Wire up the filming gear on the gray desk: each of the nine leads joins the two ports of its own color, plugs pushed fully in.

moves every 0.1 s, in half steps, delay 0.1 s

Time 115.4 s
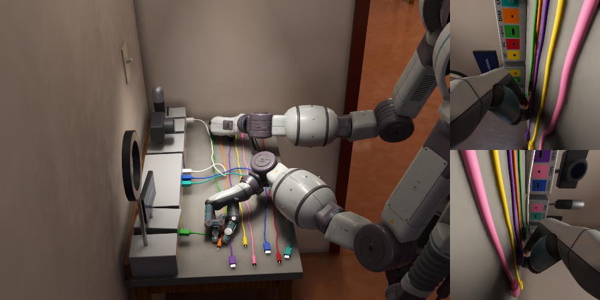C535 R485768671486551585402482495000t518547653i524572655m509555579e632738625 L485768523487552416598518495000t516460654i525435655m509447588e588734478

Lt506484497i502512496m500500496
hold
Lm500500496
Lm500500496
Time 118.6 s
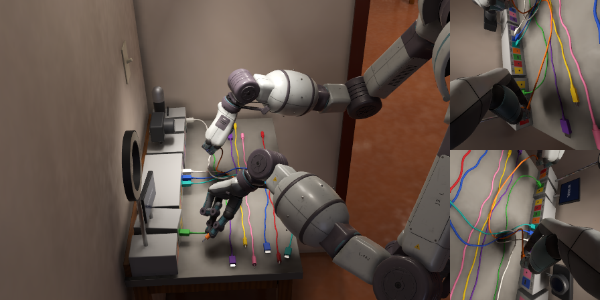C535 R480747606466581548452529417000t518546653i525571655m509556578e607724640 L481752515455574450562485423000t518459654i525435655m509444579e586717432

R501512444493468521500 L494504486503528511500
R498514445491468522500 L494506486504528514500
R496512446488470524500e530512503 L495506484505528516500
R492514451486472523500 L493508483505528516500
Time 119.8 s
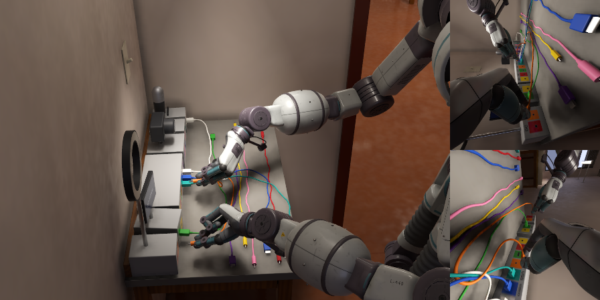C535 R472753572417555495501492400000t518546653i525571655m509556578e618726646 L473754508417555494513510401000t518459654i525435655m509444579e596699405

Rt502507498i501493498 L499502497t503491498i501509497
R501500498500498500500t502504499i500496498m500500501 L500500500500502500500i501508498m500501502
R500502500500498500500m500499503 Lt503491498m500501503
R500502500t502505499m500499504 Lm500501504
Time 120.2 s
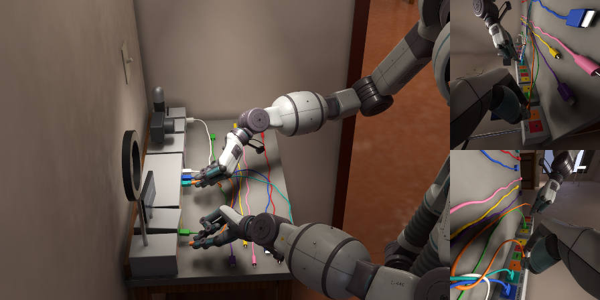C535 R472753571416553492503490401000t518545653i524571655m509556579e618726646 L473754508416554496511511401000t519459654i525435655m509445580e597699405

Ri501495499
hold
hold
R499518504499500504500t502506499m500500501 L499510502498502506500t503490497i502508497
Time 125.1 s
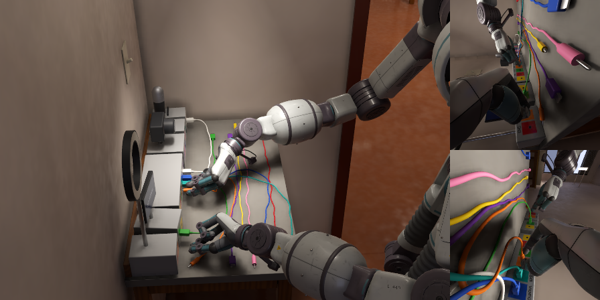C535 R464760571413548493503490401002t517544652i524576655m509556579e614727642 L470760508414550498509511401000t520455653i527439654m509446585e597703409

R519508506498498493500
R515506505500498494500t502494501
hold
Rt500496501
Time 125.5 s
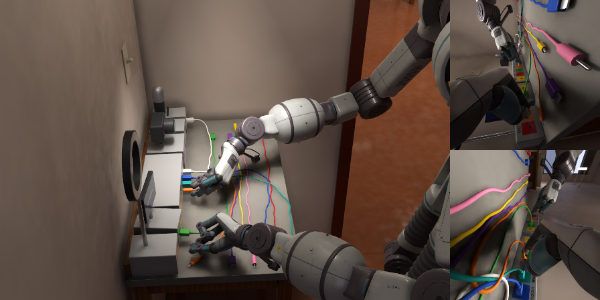C535 R468761572414551491504490401005t518541653i524575655m509556579e616726644 L470760508414550498509511401000t520456653i527440654m509446585e597703409

Rt503496501i500498499m500499507
Rt502502501i500495500m499499514
Rt502504500i500495500 Li500496501
Rt500505500i500495500
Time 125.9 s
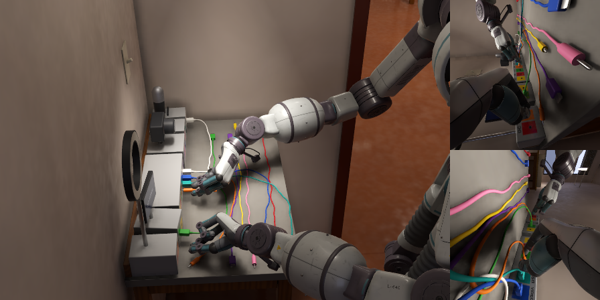C535 R468761572415551491504490401004t521539653i524573655m509554586e616726644 L470760508414550498509511401000t520456653i527440654m509446585e597703409

Rt500505500i501494500
Rt500505500i500499500
Rt500505500i500501499
R496500501t500504498i501493498
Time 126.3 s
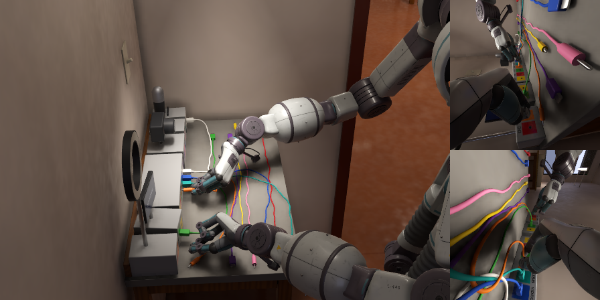C535 R468761572415551491504490401000t521545654i524569656m508555593e616726644 L470760508414550498509511401000t520456653i527440654m509446585e597703409

R492498500499502497500t501509497i502487497m500499496
R490498499499502496500t501513495i503482494
R487498500i503483494m501500496
R487498500m501500496
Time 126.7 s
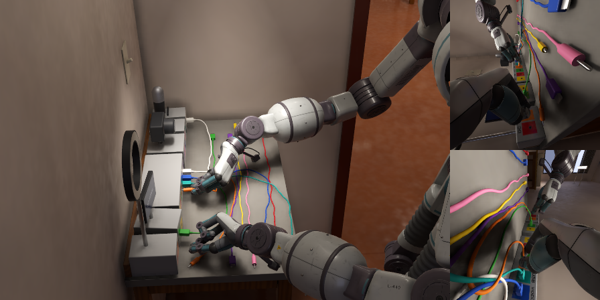C535 R468761572415553492503489401000t522545653i525566655m508554590e615726643 L470760508413550498509511401000t520456653i527440654m509446585e597703409

Rm500500496
Rm500500496
R489502501m500500496
Rt501515495m500500496
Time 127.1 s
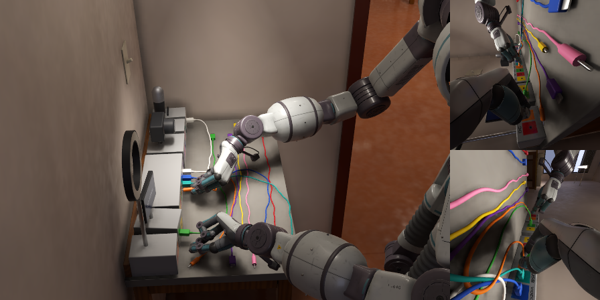C535 R467761572416553492503489401000t522545653i526566655m509554585e614726643 L470760508413550498509511401000t520456653i527440654m509446585e597703409

R487502500t502523492i503477490m500500496
R483504501t502526490i504474488m500501497
R479504500
R477502499t502525490m500501499
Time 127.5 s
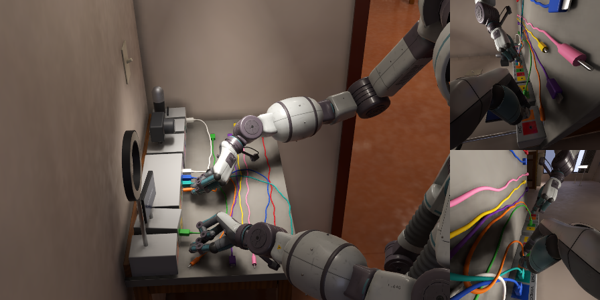C535 R467761572416553492503489401000t522546653i528565655m509555580e614726643 L470760508413550498509511401000t520456653i527440654m509446585e597703409

hold
hold
hold
hold
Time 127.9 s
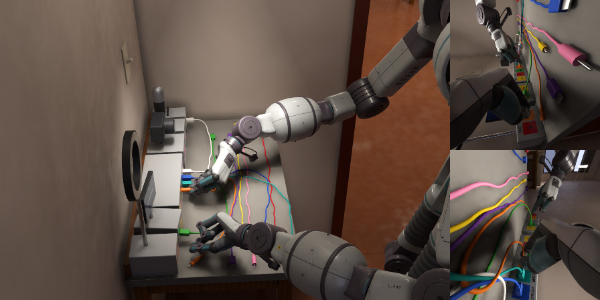C535 R466761571416553492503489401000t521546653i526566655m509556579e613726643 L470760508413550498509511401000t520456653i527440654m509446585e597703409

R481500500t504529488i505470486
R477500501t504532486i505466483
R475500500t504533486i506466483
R472500502
R472500502t504533485i506465482 Lt501497499
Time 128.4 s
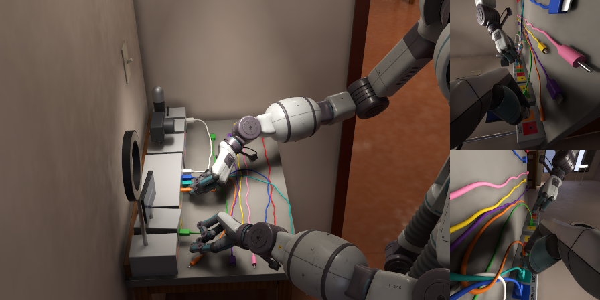C535 R466761571416554492503489401000t521547653i526566655m509556579e613726643 L470760508413550498509511401000t520456653i527440654m509446585e597703409

hold
hold
R479500502t504530488i505469485m500500501 L498504499501498498500
R487500502t502515494i502485493m500499506 L500502500501496498500
R494500500500500500500t501498500i499504499m500498510 L504500499501494498500
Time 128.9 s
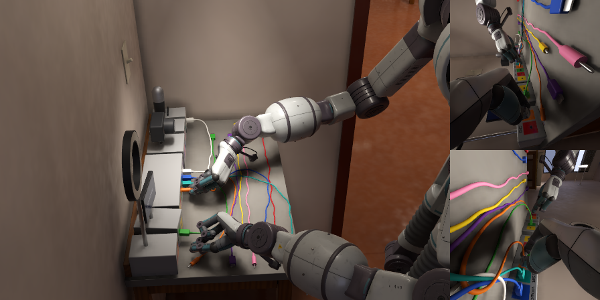C535 R466761571416553492503489401000t521547653i526566655m509556580e613726643 L470759508414550497510511401000t520456652i527440654m509446585e597703409

R498500499t500492501i498511500m500500507 L506498500499494496500
R500500500t500491501i498512500m500500508 L506496500499494496500
Rt500492501i498510500 L506494500501492496500m500500501
R504502501t499492501i499503500m500500503 L511494499503490497500t501498500i499494501m500500502
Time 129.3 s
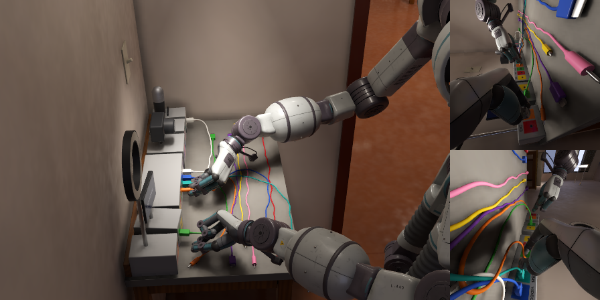C535 R466761571416554492503489401003t522542653i524577655m509554591e613725643 L471759508415552493515511402000t520456652i527440654m509446585e599704409

R506500502i500499500m500500501 L510488501503490497500t501499500i499491502m500500505
R514498502t499494501 L510488501502488494500t501502500i499487502m500500507
R518496503t499494501 L510488501502488494500t501500500i499490501
R520492504 L511490499502488494500t500502500i498490500
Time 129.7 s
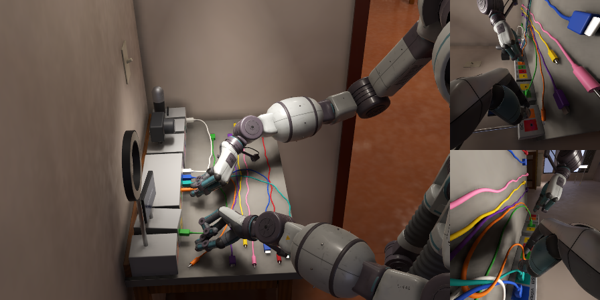C535 R468761571416554492503489401009t521537653i523578655m509554593e614726644 L474757508418556488523512403000t520456652i526434656m509446591e603708411

R516486501t500499500 L511490499501488496500t500499500i499496499
R518480503501502498500t500503500 L506490500501488496500t500501501i499497500
R522476511501506496500t500504499 L506492500504488495500
R523472528505514491500 L508492500504488495500
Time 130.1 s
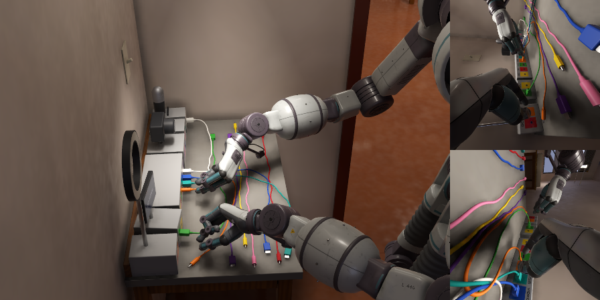C535 R472758572416554493502490401010t521536654i523578655m509554593e618726646 L476755507421559482531512406000t520457653i525427655m509446593e606711413

R522474543506524487500t500502500e534514492 L509492499503488497500t501500500
R519472552507530483500e532522477 L507492498503488497500
R519474554508534482500e527524469 L504494499504488495500i499500500
R515474559508536482500e520522464 L503496499502488494500
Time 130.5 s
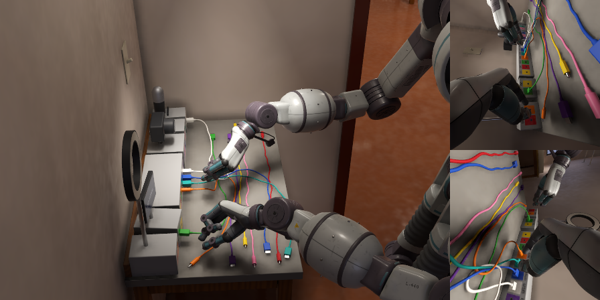C535 R477752582423563510484495402007t521538653i524577655m509554593e624728645 L478754507425562477540514409000t521457653i525427655m509446593e609715417

R510476562505536483500e512518462 L503496499501488496500i499499500
R505480563503536482500 L503496499503488497500
R506486561501538484500 L504496499504488495500t500501500
R504486562500538485500 L502496501504488495500
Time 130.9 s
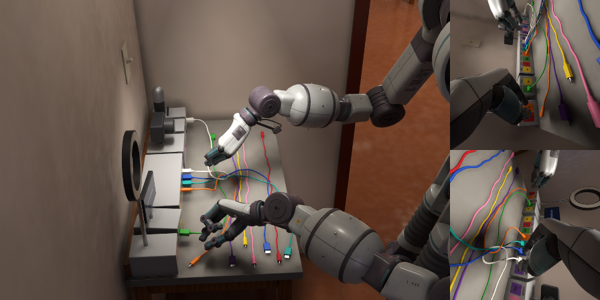C535 R480748597437571530459501409007t521538653i524577655m509554593e627732639 L479753506430565472548514414001t521457653i524426655m509446593e611718420

R499488563498538487500 L500498500503488497500
R497492564497538489500 L499498497503488497500t500501500i500499500
R494498565496538492500t500499500i500501500e491510462 L501498498504488495500
R492500567497538495500 L501498498504488495500t500502500i500498500
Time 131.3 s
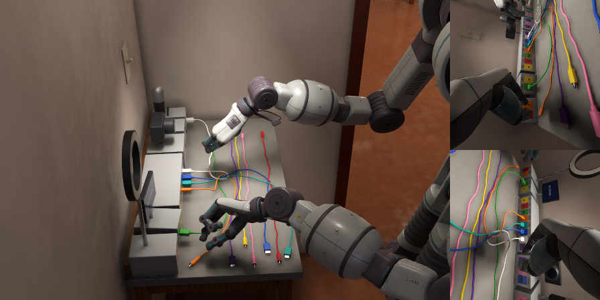C535 R480746613455578544433503426007t521538653i524578655m509554593e625734631 L479753506435569467557515419002t521458653i524425655m509446593e613722426

R492502567497540497500 L500498500505488497500t500501500i500499500
R491504568496540501500e492506479 L500498500505488497500
R491508568496538505500e497500503 L501498498503488497500
R491510568498538508500e499500502 L501498498503490497500t501501500i500499500
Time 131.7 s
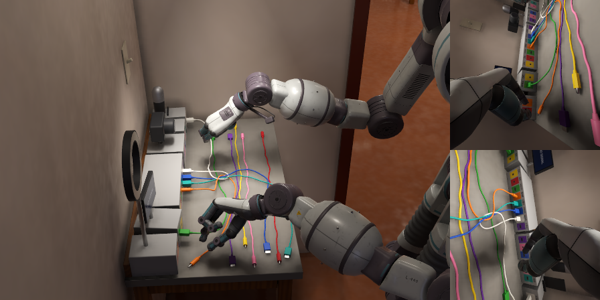C535 R479747626468580551416502445008t521538653i524578655m509554593e624735627 L479753505440572465563516424004t521459653i524424655m509446593e614725430

R491510568498538508500e498502487 L498496499505490497500
R494514565499538510500e501500498 L501498498505490497500
R497514564502536513500e502500501 L501500498503492499500t500501500
R499514565502536513500e502502494 L501500498501494498500
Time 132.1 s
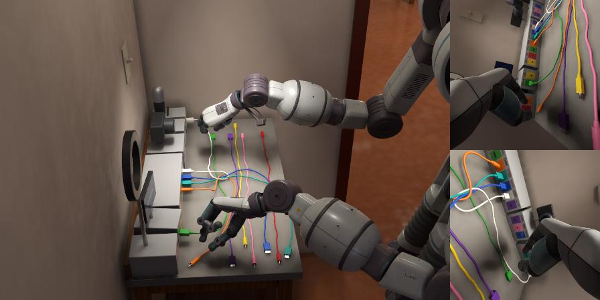C535 R478749641478579557405495471008t521538653i524578655m509554593e624735627 L480753505444574463569517430005t522460653i524424655m509446593e615727434

R497514562503534511500e499500504 L500500500501494498500i500499500
R496512551505528510500e497498503 L500498500503494499500t500501500e498504508
R499510537504522508500e497502491 L500500500503494499500
R498504518503512505500
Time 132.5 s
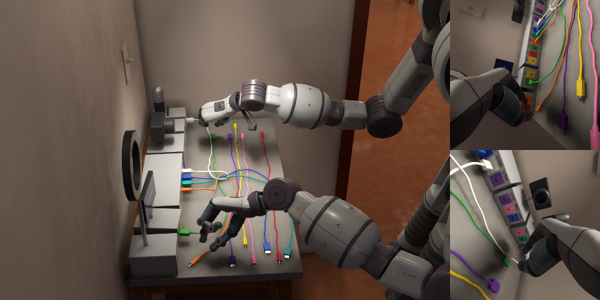C535 R478752654486577563401487493008t521538653i524578655m509554593e624735627 L480753505446575462572517433007t522461653i524423655m509446593e615729436

hold
hold
hold
L491510501494498505500
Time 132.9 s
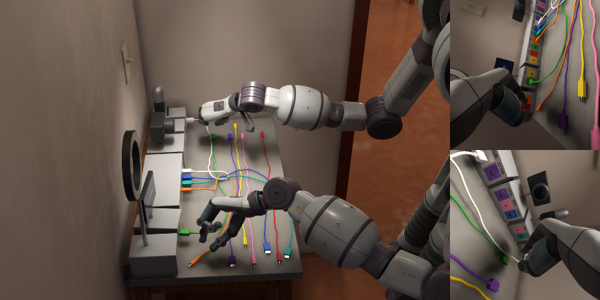C535 R478752655487576564401486496008t521538653i524578655m509554593e623735626 L480753505447575461573517434007t521462653i524423655m509446593e615729437

L484522503488494511500
L475536505482490517500
L470544507477488520500
L470546507475488519500
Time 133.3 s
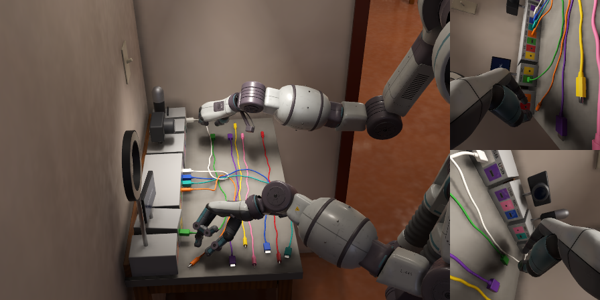C535 R478752655487576564401486496008t521538653i524578655m509554593e623735626 L476758505443566452575517436007t521462653i524423655m509446593e616733444

L473544506478490518500
L484540505486494512500
L493534502494496506500
L498526499497498503500
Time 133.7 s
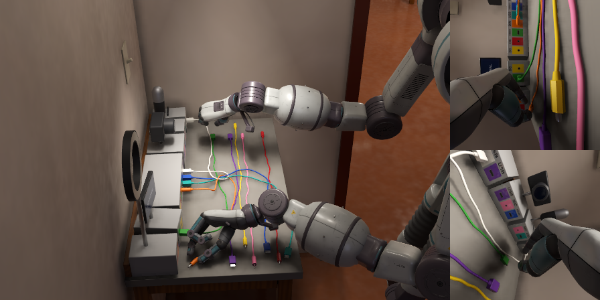C535 R478752655487576564401486496008t521538653i524578655m509554593e623735626 L471766506440553440577517439007t521462653i524423655m509446593e618738458

L500518500
L502512501
L501510498
Lt506501501
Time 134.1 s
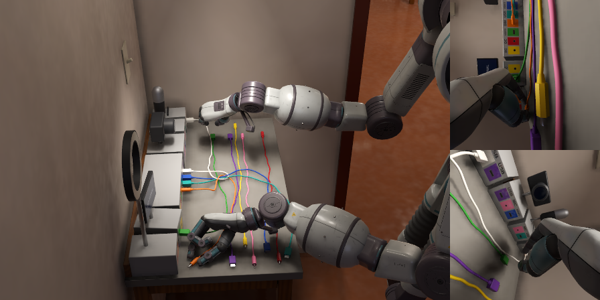C535 R479752655487576564401486496008t521538653i524578655m509554593e623735626 L471768506440552439577517439006t517461653i524423655m509446593e619739461

Lt506499501i500503500
Lt505496501i500507500
Lt505495501i501507500
Lt505494500i501507499
